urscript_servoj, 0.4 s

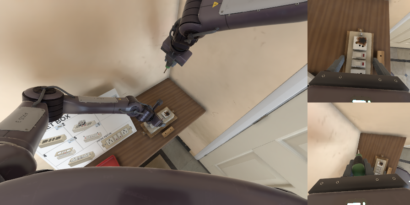R joints 126 13 -133 91 -41 10 -155, 620 -36 368, 43 14 -89, -47 -80 -36, 29. L joints 62 27 -107 86 -27 -23 -95, 485 1 50, 32 -36 -88, -75 -66 0, 88. Torso joints 927. Base. Head 4 57. Camera 128 5 774, 55 4 -84, 7 -100 0
servoj([2.1938, 0.2203, -2.3139, 1.5915, -0.7196, 0.1751, -2.7038]) # right
rq_move(188) # right
servoj([1.0796, 0.4685, -1.8633, 1.4931, -0.4668, -0.4072, -1.6567]) # left
rq_move(50) # left
set_torso([0.927])
set_base([0.000, 0.000, 0.0000])
set_head([0.0696, 0.9874])

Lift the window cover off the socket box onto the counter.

servoj([2.1942, 0.2208, -2.3137, 1.5923, -0.7195, 0.1743, -2.7036]) # right
rq_move(255) # right
servoj([1.0809, 0.4690, -1.8639, 1.4926, -0.4675, -0.4045, -1.6587]) # left
rq_move(57) # left
set_base([0.000, 0.000, -0.0002])
